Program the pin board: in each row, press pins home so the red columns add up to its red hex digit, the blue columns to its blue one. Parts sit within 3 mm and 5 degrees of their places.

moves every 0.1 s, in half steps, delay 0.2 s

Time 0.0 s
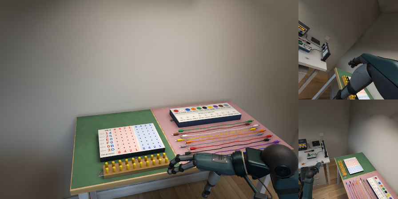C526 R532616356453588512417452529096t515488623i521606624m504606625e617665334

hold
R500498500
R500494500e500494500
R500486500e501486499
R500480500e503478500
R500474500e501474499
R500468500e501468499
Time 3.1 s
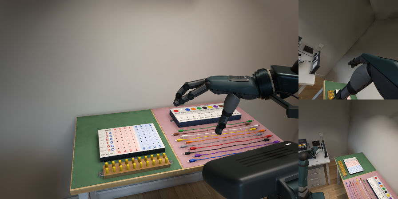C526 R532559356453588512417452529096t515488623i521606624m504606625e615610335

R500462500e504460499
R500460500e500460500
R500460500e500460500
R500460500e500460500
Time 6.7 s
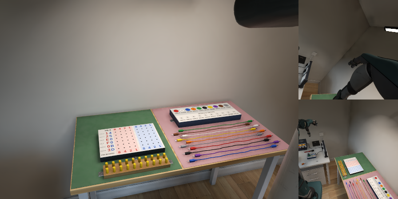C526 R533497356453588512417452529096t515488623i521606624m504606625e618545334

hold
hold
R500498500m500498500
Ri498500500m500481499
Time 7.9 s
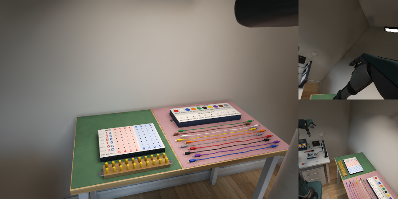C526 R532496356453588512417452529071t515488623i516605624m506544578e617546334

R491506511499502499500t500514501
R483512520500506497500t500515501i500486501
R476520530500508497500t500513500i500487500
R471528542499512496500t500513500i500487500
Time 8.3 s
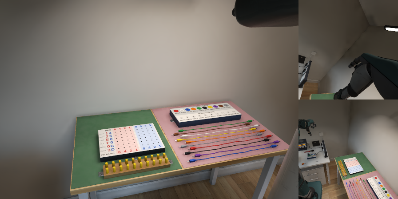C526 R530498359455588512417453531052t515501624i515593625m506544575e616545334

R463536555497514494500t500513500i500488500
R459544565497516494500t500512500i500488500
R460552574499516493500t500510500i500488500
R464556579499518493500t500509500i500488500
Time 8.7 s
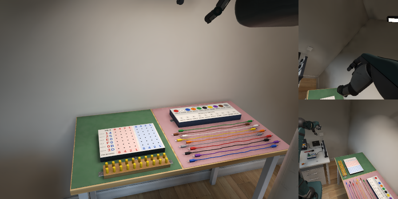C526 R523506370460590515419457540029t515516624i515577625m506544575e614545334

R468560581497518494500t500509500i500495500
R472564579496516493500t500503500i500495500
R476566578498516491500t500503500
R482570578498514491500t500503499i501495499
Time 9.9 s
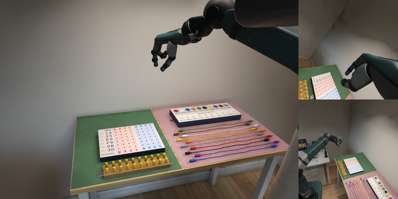C526 R511554417480597516430475567009t515530624i515564625m506544574e605544336

R510592547495508494500
R512594540495508494500
R514598536495508494500
R514598530493506493500
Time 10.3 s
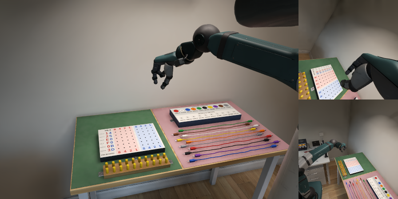C526 R513575427486598513434481572010t515529624i515564625m506544575e602544338

R517598525493504493500
R518600516495504494500
R518600511495504494500
R521600505493502493500
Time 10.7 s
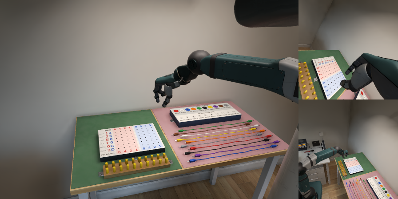C526 R516597432491599509436488576010t515529624i515564625m506544575e600544341

R521602500493502493500
R520596492495502494500
R519586488495500494500
R518572487495500494500
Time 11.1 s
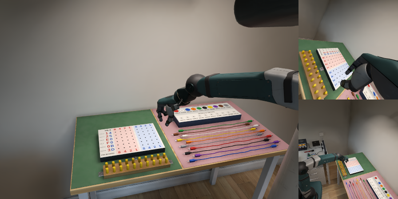C526 R521619431496600504437495577010t515529624i515564625m506544575e598544343

R515556487496500496500
R512540489497500497500
R507526493
R504514496499500499500
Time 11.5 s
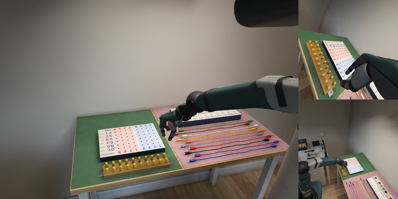C526 R524632428500600501437499577010t515529624i515564625m506544575e596544345

R501506499
hold
hold
hold
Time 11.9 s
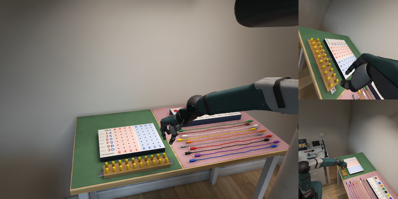C526 R524634428500600500437500577010t515529624i515564625m506544575e596544346

R500508500
R500522500
R503546500500502500500
R504568502
R501584501
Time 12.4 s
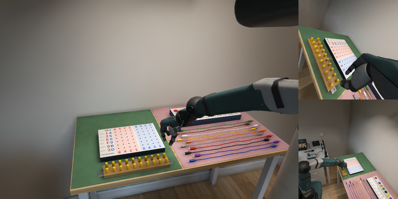C526 R524638428500600500437500577010t515529624i515564625m506544575e594545348

R500588500
R501568499
R503540500
R500518500
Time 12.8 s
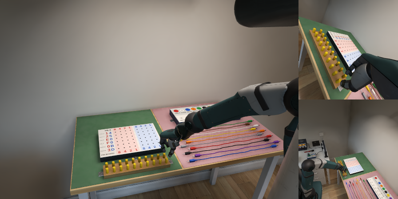C526 R525656428500600500437500578010t515529624i515564625m506544575e588547356

R500508500
hold
hold
R500500500
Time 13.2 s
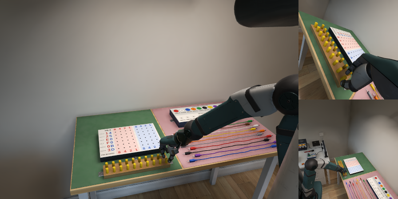C526 R525660428500600500437500578010t515529624i515564625m506544575e586547357

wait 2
R500502500t500505500i500496500
R500504500
R500504500t500505500i500495500
Rt500504500i500495500
Rt500504500i501495500
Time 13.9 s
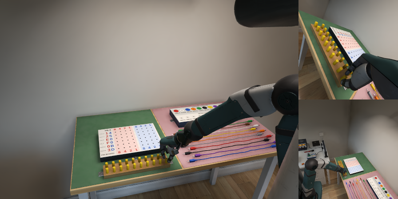C526 R525660428500600500437500578005t515533624i515561625m506544575e586547358

R500498500t500502500
R500490500t501505498i501495498m500500499
R501482499t501510496i501490496m500500497
R501470499t502515495i502486495
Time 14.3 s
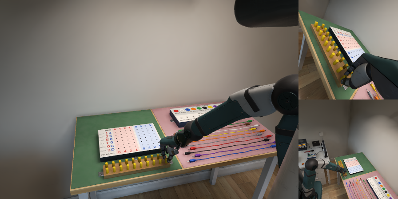C526 R525660428500600500437500578002t515534625i516558626m506544575e586547358

R499460501t501514495i502487495m500500497
R492456510m500500497
R483458520m500500497
R471470534m500500497
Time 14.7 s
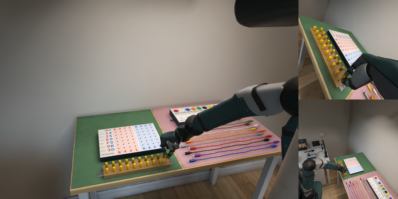C526 R524652429500600500437500578000t515536624i516557625m506544571e589546354

R461480549
R450490561m500500497
R444498569
R441500572
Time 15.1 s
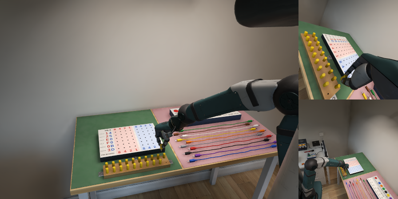C526 R516647439500600500437500578000t515536624i516557625m507544568e584548360

R441500572m500500497
R443500571
R441500572
R441500572t502513496m500501498
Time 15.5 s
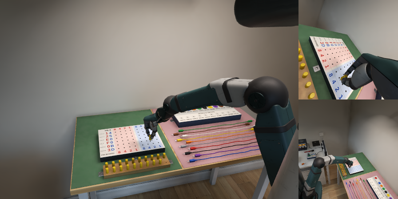C526 R503647455501600500437501578000t515536624i516557625m507544564e574556373

R441500572
R443500571
R444502569
R449504563
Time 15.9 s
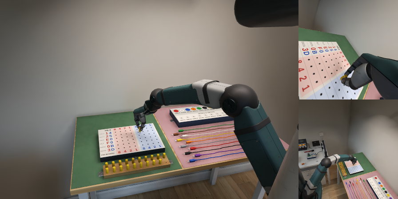C526 R490647471501600499437501578001t515536624i516557625m507545563e564568385

R456510553
R470518538
R482526525
R491522511
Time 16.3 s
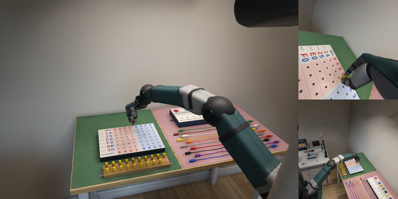C526 R481649482501600499437501578001t515536624i516557625m507545563e557582395

R497512503
R500504500
hold
hold
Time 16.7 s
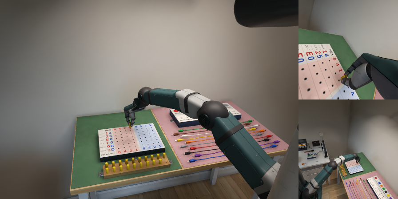C526 R480652484500600500437500578001t515536624i516557625m507545563e555585396

hold
R500504500
R499510501
R500514500
R501516499
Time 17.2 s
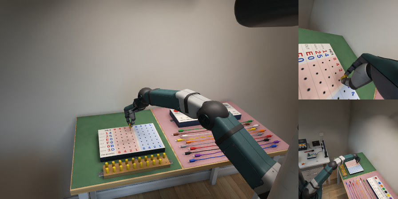C526 R480654484500600500437500578001t515536624i516557625m507545563e555585396

R503518497
R503518497
hold
hold
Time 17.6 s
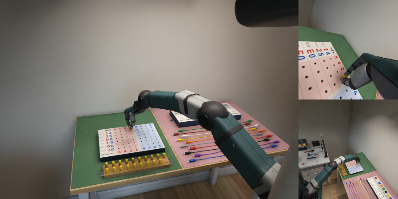C526 R480657484500600500437499578000t515536624i516557625m507545563e555585396

hold
R500502500t501507498i501494498
R500498500t500501500i500500501
R501496499t500498500i500502500
R503492497t500496500i500504500
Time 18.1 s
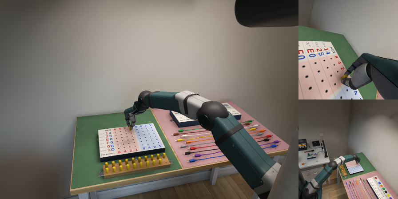C526 R480656484500600500437500578001t515535624i516558625m507545563e555585396

R503484497t500495500
R504476496t500497500i499503500
R510478491
R516486485t500499500i499502500m500499505
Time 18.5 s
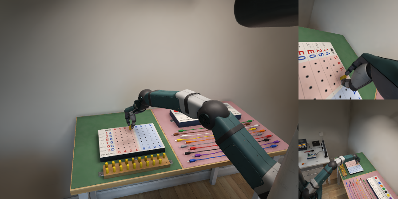C526 R480654483500600500437500578007t515531624i516562625m507545563e556584396

R513496488i500502500m500499504
R507508493m500499508
R504520499t500499500m500500505
R503530500m500500503
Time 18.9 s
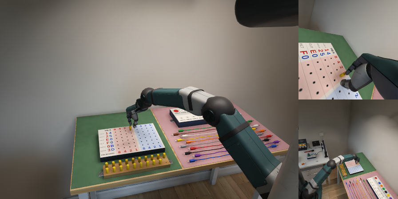C526 R483652481500600500437500578009t515530624i515564626m507544566e558579394

R501538499m500500502
R501540499m499500502
R504538496
Ri499502501m500500502
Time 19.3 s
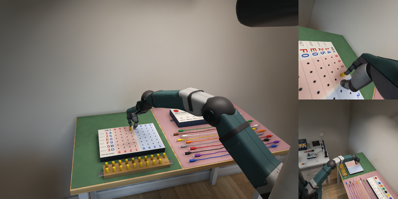C526 R483654481498600502437497578009t515529624i515563625m507543571e558579394

R503538497m500500502
R503538497493500495500i499502501
Ri499503501
R503536497
R503518497
R504500496i499504502
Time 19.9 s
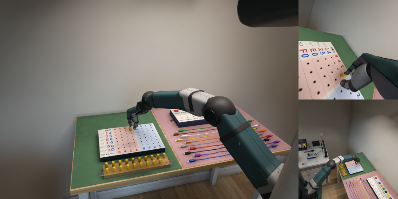C526 R483654481498600503438496578009t515529624i515563625m506543574e558579393

R510486491
R519474483i500502501
R530474467i500498499
R540486455
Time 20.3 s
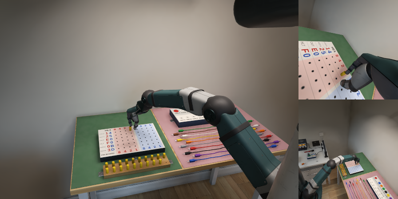C526 R485652479500600500438500578011t515529624i514568627m506544574e560576391

R549494444i500498499
R557498435
R560500432499502499500
R560500432
